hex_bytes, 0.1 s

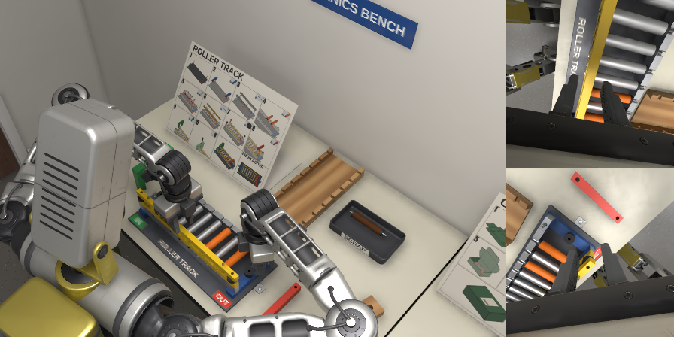R 15 1041 630, 0 100 0, 16 0 -99, 32. L -172 1071 762, 0 100 0, 70 0 71, 32. Base. Camera 1208, 0 75 66, 100 0 0

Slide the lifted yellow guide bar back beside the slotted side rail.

800800800800800800B66803805820800800800B52800800800
